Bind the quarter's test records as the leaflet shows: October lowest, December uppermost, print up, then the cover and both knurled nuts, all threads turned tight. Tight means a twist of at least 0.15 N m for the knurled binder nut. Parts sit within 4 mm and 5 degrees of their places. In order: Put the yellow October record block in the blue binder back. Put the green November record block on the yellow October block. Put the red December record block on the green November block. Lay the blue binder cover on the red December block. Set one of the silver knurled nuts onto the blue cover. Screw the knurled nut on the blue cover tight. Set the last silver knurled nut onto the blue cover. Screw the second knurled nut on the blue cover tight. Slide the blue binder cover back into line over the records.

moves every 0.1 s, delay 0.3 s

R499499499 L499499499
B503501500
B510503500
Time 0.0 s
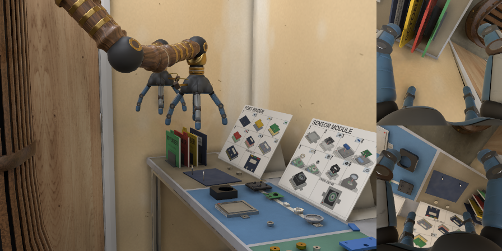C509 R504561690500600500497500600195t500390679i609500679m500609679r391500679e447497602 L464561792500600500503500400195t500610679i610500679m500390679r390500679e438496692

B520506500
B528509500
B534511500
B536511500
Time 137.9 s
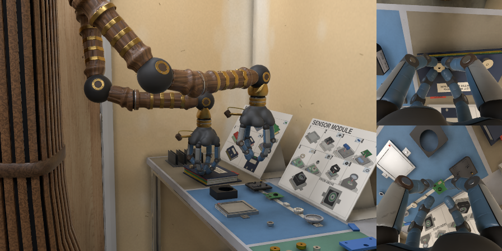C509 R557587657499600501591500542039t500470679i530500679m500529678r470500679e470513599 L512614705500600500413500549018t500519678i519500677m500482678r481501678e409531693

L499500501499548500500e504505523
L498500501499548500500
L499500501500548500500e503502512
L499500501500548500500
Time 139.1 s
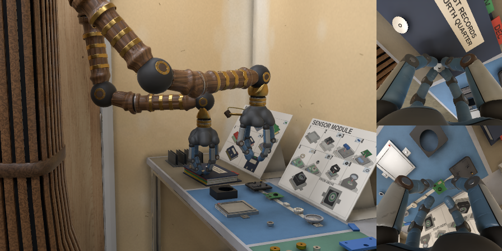C509 R557587657499600501591500542039t500470679i530500679m500529678r470500679e470513599 L512614705500600501586500551018t500519678i519500677m500482678r482501678e408538721

hold
hold
hold
L498499500500500500500
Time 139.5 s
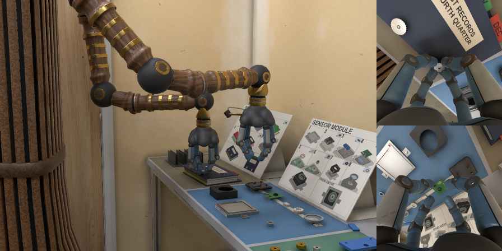C509 R557587657499600501591500542039t500470679i530500679m500529678r470500679e470513599 L512614705500600500587500550018t500519678i519500677m500482678r482501678e408538722

hold
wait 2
L499499501500498500500t500492496i490502495m501511494r510499495
L500499502500497500500t500498499i497500499m500503499r503500499
L500499502500495500500t500501500i501500500m500499500r499500500
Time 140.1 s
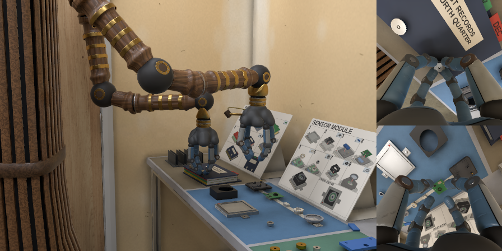C509 R557587657499600501591500542039t500470679i530500679m500529678r470500679e470513599 L512614705500600501587500549018t500519678i519501677m500482678r482501678e408538722

L499498502500491500500t500502500i501500500r499500500
L499497502500476500500t500502500i502500499m500499499r498501499
L499497501500459500500t500502500i502500499m500499499r498501499
L499498500500452500500t500505500i505500500m499496499r496501499e502498488
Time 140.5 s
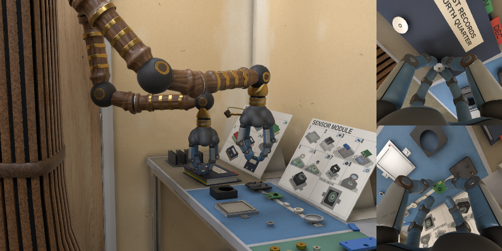C509 R557587657499600501591500542039t500470679i530500679m500529678r470500679e470513599 L512614705500600500584500555021t500521679i521500678m500480679r480500678e409538721

L499498500500451500500m499495500r495500500
L499499500500451500500i504500501r496499501e501498484
L499499500500451500500t500502500
L498500499500451500500e501496480
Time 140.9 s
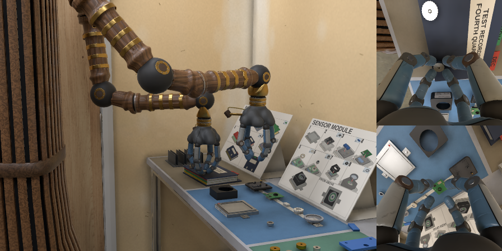C509 R557587657499600501591500542039t500470679i530500679m500529678r470500679e470513599 L512613705500600500538500592028t500525678i524500677m500477678r476501677e408538720

L498499500500451500500i501500501
L498499500500451500500e501494472
L498499501501451500500
L498500500501451500500e503490462
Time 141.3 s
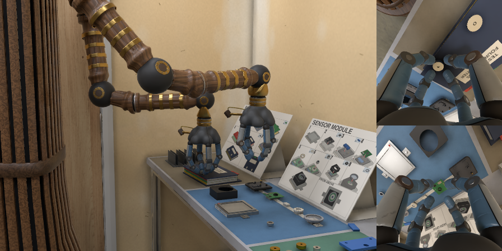C509 R557587657499600501591500542039t500470679i530500679m500529678r470500679e470513599 L512613705500600500465500594035t500527678i526500678m500473678r473500678e408537715

L499500500500451500500
L498499499500451500500
L498499500501451500500e510483458
L499499500501451500500
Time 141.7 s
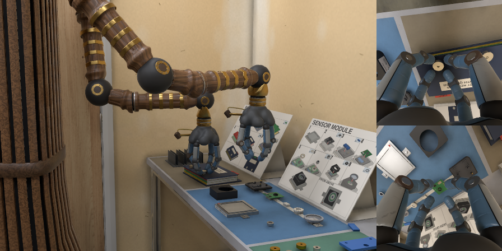C509 R557587657499600501591500542039t500470679i530500679m500529678r470500679e470513599 L512613705500600499410500545035t500527678i527500679m500473678r473500678e407534703

L499499500501451500500
L499498501501451500500
L500498501501451500500
L500499501501451500500
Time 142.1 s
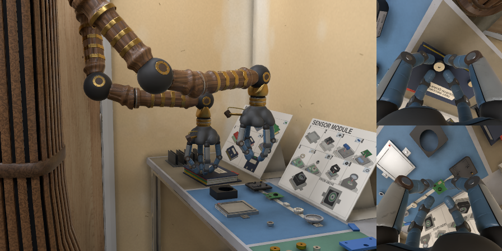C509 R557587657499600501591500542039t500470679i530500679m500529678r470500679e470513599 L512613705500600499404500471035t500527678i527500679m500473678r473500678e410527685

L499499500501451500500
L499499500500451500500
L500498501500451500500
L500499501501451500500
